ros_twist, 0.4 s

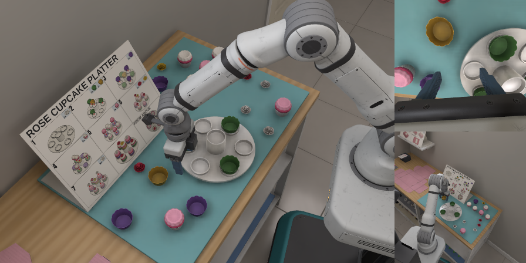R 581 140 105, -9 -1 -100, 0 -100 1, 73. Camera 325 736 1096, 20 -56 -80, -95 -32 -1

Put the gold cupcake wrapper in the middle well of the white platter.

twist: {linear: {x: 0.148, y: 0.073, z: -0.037}, angular: {x: 0.00, y: -0.17, z: 0.00}}
gripper: {position: 0.073}
